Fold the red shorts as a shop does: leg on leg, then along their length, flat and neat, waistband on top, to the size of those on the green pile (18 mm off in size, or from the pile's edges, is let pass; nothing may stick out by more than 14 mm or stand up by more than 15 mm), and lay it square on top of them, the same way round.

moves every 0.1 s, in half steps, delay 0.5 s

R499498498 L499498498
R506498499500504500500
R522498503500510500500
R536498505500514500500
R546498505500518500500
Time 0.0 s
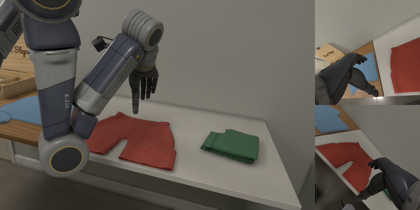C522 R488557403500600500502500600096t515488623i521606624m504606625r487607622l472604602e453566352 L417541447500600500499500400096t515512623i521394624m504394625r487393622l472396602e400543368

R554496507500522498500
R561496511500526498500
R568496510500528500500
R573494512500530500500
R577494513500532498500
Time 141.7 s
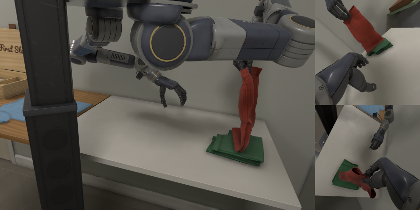C522 R582536447529593479424536554000t515538626i521553626m506554627r487547622l473549609e574506377 L524588485533594489413534535070t515496624i521411625m504411625r488410622l472408608e409542508

R493494502 L503498505499496496500
L500498500
hold
hold
hold
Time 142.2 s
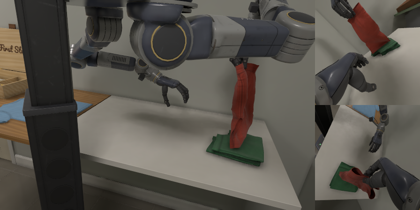C522 R578533451527594479426534558000t515538625i521553626m506554627r487547622l473549609e573504379 L528588489539591487414541529070t515496624i521411625m504411625r488410622l472408608e409546505

hold
R499500496
hold
R499498496 L499498496
hold
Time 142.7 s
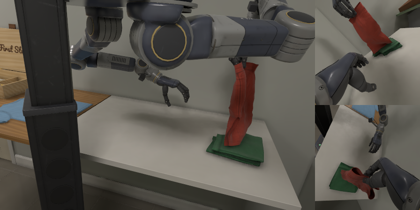C522 R578533451527594479426534558000t515538625i521553626m506554627r487547622l473549609e573504380 L528588489541591488414542528070t515496624i521411625m504411625r488410622l472408608e409547504

hold
hold
hold
hold
R499492498
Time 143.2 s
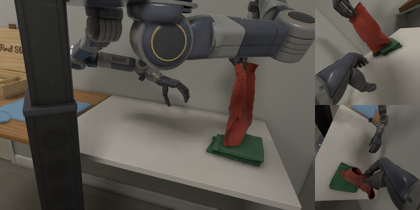C522 R578533451527594479426534558000t515538625i521553626m506554627r487547622l473549609e573504380 L528588489541591488414542528070t515496624i521411625m504411625r488410622l472408608e409547504

R499484498
R496480499
R496480501
R493482504
R490484506
R490488506
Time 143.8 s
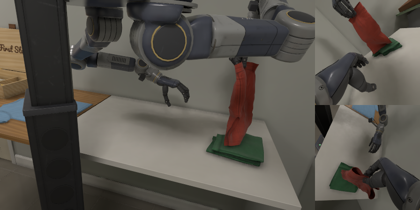C522 R578532451527594479426534558000t515538625i521553626m506554627r487547622l473549609e573503380 L528588489540591488414542528070t515496624i521411625m504411625r488410622l472408608e409547504

R490490506
R488494505
R488498507
R488500507
R490502506
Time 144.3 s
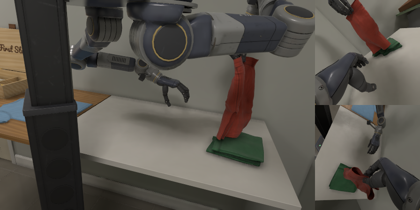C522 R577528453527594479426534558000t515538625i521553626m506554627r487547622l473549609e572501382 L528588489540591488414542528070t515496624i521411625m504411625r488410622l472408608e409547504

R491504504
R491502502
hold
hold
R499500498
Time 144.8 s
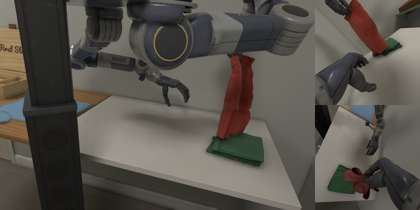C522 R574527455527594479426534558000t515538625i521553626m506554627r487547622l473549609e571500385 L528588489540591488414542528070t515496624i521411625m504411625r488410622l472408608e409547504

hold
hold
hold
hold
hold
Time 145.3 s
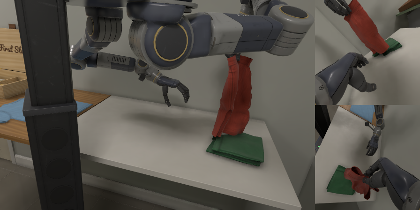C522 R573528456527594479426534558000t515538625i521553626m506554627r487547622l473549609e571501385 L528588489541591488414542528070t515496624i521411625m504411625r488410622l472408608e409547504

hold
hold
hold
hold
hold
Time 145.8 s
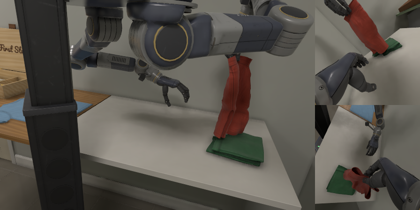C522 R573528456527594479426534558000t515538625i521553626m506554627r487547622l473549609e571501385 L528588489540591488414542528070t515496624i521411625m504411625r488410622l472408608e409547504

hold
hold
hold
hold
hold
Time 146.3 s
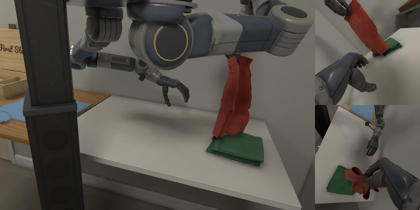C522 R573528456527594479426534558000t515538625i521553626m506554627r487547622l473549609e571501385 L528588489540591488414542528070t515496624i521411625m504411625r488410622l472408608e409547504

hold
hold
hold
hold
hold
hold
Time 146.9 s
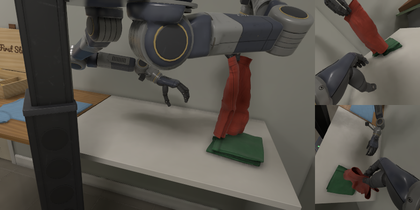C522 R573528456527594479426534558000t515538625i521553626m506554627r487547622l473549609e571501385 L528588489540591488414542528070t515496624i521411625m504411625r488410622l472408608e409547504

hold
hold
hold
hold
hold
hold
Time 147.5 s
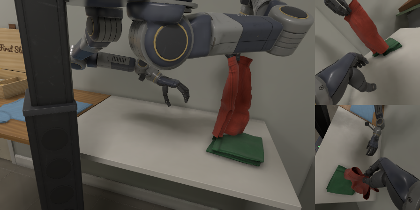C522 R573528456527594479426534558000t515538625i521553626m506554627r487547622l473549609e571501385 L528588489540591488414542528070t515496624i521411625m504411625r488410622l472408608e409547504

hold
R499494498
R499490498
R499486498
R500484498
R501478496
R499476496
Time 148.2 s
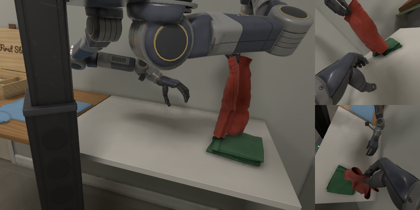C522 R573528456527594479426534558000t515538625i521553626m506554627r487547622l473549609e571501385 L528588489540591488414542528070t515496624i521411625m504411625r488410622l472408608e409547504

R499474498e495478505
R500472498
R500472498
R500474498
R499478498
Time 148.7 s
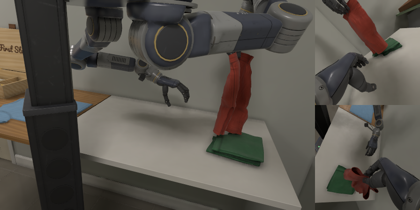C522 R573525456527594479426534558000t515538625i521553626m506554627r487547622l473549609e571499386 L528588489540591488414542528070t515496624i521411625m504411625r488410622l472408608e409547504

R499482498
R499486496
R501488496
hold
hold
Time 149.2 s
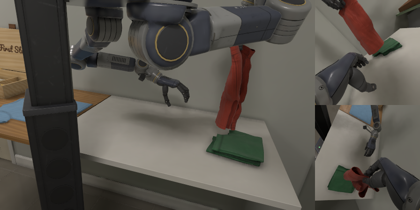C522 R574518457527594479426534558000t515538625i521553626m506554627r487547622l473549609e569494388 L528588489541591488414542528070t515496624i521411625m504411625r488410622l472408608e409547504

hold
hold
hold
hold
hold
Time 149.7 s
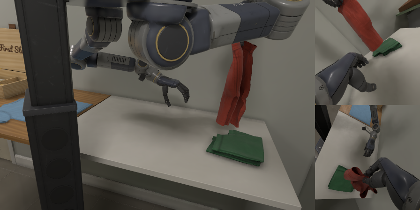C522 R574515457527594479426534558000t515538625i521553626m506554627r487547622l473549609e568492389 L528588489540591488414542528070t515496624i521411625m504411625r488410622l472408608e409547504

hold
hold
hold
hold
hold
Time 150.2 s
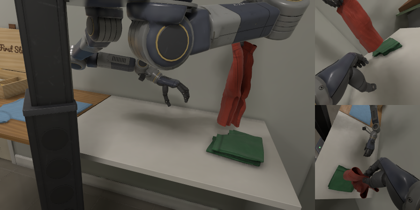C522 R574515457527594479426534558000t515538625i521553626m506554627r487547622l473549609e568492389 L528588489540591488414542528070t515496624i521411625m504411625r488410622l472408608e409547504

hold
hold
hold
hold
hold
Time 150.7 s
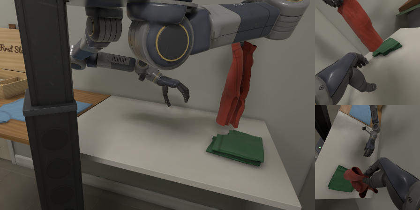C522 R574515457527594479426534558000t515538625i521553626m506554627r487547622l473549609e568492389 L528588489540591488414542528070t515496624i521411625m504411625r488410622l472408608e409547504

hold
hold
hold
hold
hold
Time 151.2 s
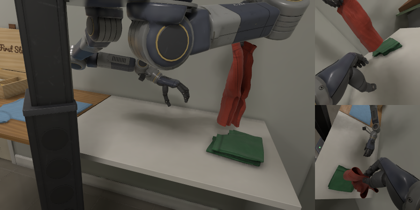C522 R574515457527594479426534558000t515538625i521553626m506554627r487547622l473549609e568492389 L528588489540591488414542528070t515496624i521411625m504411625r488410622l472408608e409547504

hold
hold
R491498486e505496489 L495496505501500504500
R485498476e508494475 L488494514502502507500
R481498469500500500500e509490469 L483492519504502509500
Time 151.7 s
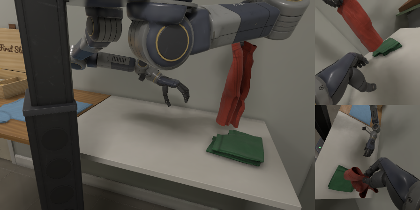C522 R574515457527594479426534558000t515538625i521553626m506554627r487547622l473549609e568492389 L528588489541591488414542528070t515496624i521411625m504411625r488410622l472408608e409547504

R479498466e510494467 L481492520504500509500
R476496463e510500467 L478490522503500511500
R473498460e509496463 L475490525503500513500
R471498458e506488456 L475490529505502514500
R468498455e506490458 L474488531504502515500
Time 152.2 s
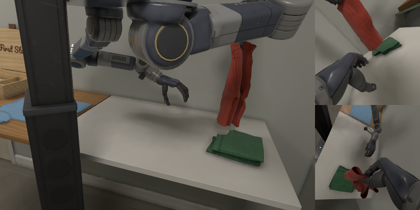C522 R573515454527594479426534558000t515538625i521553626m506554627r487547622l473549609e569492386 L527587491538592488413540529070t515496624i521411625m504411625r488410622l472408608e409545505

R464500454500498502500e506500458 L472488530504502515500
R462500454 L472488530506502516500
R462502454 L472490530506500516500
R460502453 L472490530504500515500
R457502457e502504467 L475490529505502514500e503466513
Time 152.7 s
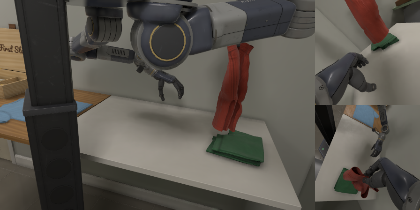C522 R566514445527594479426534558000t515538625i521553626m506554627r487547622l473549609e572490375 L521585498528596491409529530070t515496624i521411625m504411625r488410622l472408608e407537509

R456504461e500502473 L477490527505502514500
R455504464e499502477 L477490525505500514500
R456506469e500504484 L480492522503500511500
R457506475500498500500e499498487 L483492519502502509500
R458506479 L486494515502502507500
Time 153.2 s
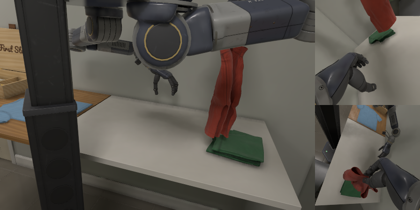C522 R556515433527594479425534557000t515538625i521553626m506554627r487547622l473549609e573491364 L513583507513599496406514532070t515496624i521411625m504411625r488410622l472408608e406528512

R458506486 L490496506503500505500
R461508491
R464508497
R465508502
R468508505
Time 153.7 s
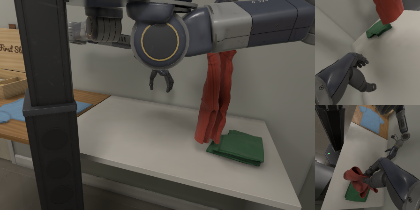C522 R544517425527594479425534556000t515538625i521553626m506554627r487547622l473549609e573492358 L507580514502600499406502534070t515496624i521411625m504411625r488410622l472408608e407521514

R469508507
R470514511500498500500
R470522515e501500523
R469528517e498498524
R469528517
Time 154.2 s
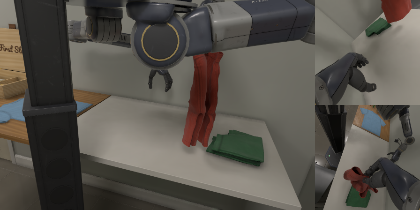C522 R534519424527594479425534556000t515538625i521553626m506554627r487547622l473549609e573491359 L506580515500600500406500534070t515496624i521411625m504411625r488410622l472408608e407519515

R467528519
R467530519e501520539
R466532521
R466534521
R464534520
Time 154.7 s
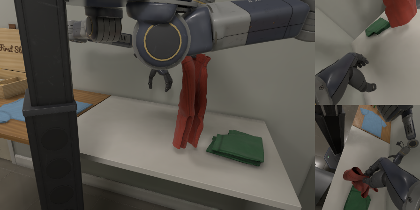C522 R526524428527594479424534555000t515538625i521553626m506554627r487547622l473549609e573491365 L506580515500600500406500534070t515496624i521411625m504411625r488410622l472408608e407519515

R462534520502498500500
R462536522
R464536522
R464536522e486502540
R464536522
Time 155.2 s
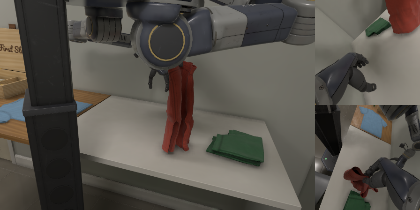C522 R517533434527594479424535555000t515538625i521553626m506554627r487547622l473549609e573494376 L506580515500600500406500534070t515496624i521411625m504411625r488410622l472408608e407519515

R464534522
R464534520500498500500
R464534520
R464534520
R464534520
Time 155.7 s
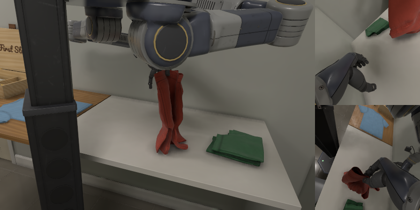C522 R507543441527594479424534555000t515538625i521553626m506554627r487547622l473549609e570496387 L506580515500600500406500534070t515496624i521411625m504411625r488410622l472408608e407519515

R467532519
R469530519e482508531
R469530517
R470528515502498500500
R472526514
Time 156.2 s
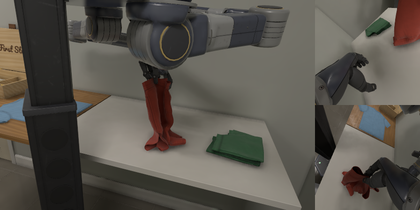C522 R497553447528594479423535554000t515538625i521553626m506554627r487547622l473549609e565500398 L506580515500600500406500534070t515496624i521411625m504411625r488410622l472408608e407519515

R484514508
hold
hold
hold
hold
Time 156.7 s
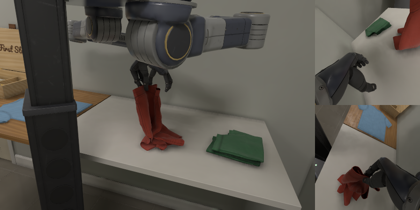C522 R489562453528594479423534553000t515538625i521553626m506554627r487547622l473549609e560503408 L506580515500600500406500534070t515496624i521411625m504411625r488410622l472408608e407519515

hold
hold
hold
hold
hold
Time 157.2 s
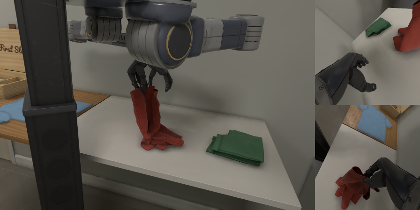C522 R487564454527594480423534553000t515538625i521553626m506554627r487547622l473549609e558504409 L506580515500600500406500534070t515496624i521411625m504411625r488410622l472408608e407519515

hold
hold
hold
hold
hold
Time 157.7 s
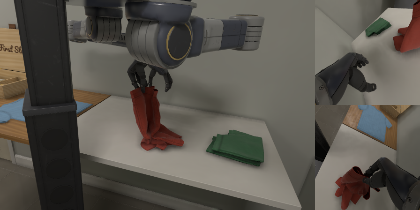C522 R487564454527594480423534553000t515538625i521553626m506554627r487547622l473549609e559504409 L506580515500600500406500534070t515496624i521411625m504411625r488410622l472408608e407519515

hold
hold
hold
hold
hold
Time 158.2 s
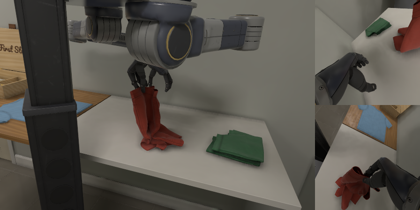C522 R487564454527594480423534553000t515538625i521553626m506554627r487547622l473549609e559504409 L506580515500600500406500534070t515496624i521411625m504411625r488410622l472408608e407519515

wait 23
R493506504500502498500
R487514509500504498500
R483518512500504500500
R482520514500506500500
R480522516500506498500e478506523
R477524517500506498500e475504525
R474526521500508500500e473508526
R474528521500508500500
R474528523500508498500
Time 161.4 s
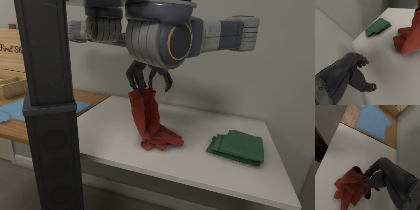C522 R485567457528594479424535555000t515538625i521553626m506554627r487547622l473549609e556505412 L506580515500600500406500534070t515496624i521411625m504411625r488410622l472408608e407519515

R472532524500508498500
R470532524500508500500
R469532525502510500500
R469532525502510499500
R469534525500510498500e459514525
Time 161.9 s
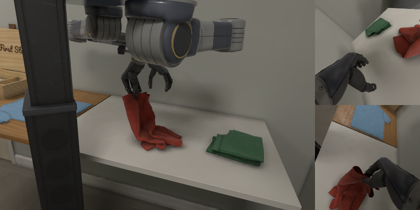C522 R479574462527593477428536560000t515538625i521553626m506554627r487547622l473549609e550508419 L506580515500600500406500534070t515496624i521411625m504411625r488410622l472408608e407519515

R471536528500510498500e459512523
R473534528500508498500
R473534528500508500500
R473534526500508500500
R473532526502506500500
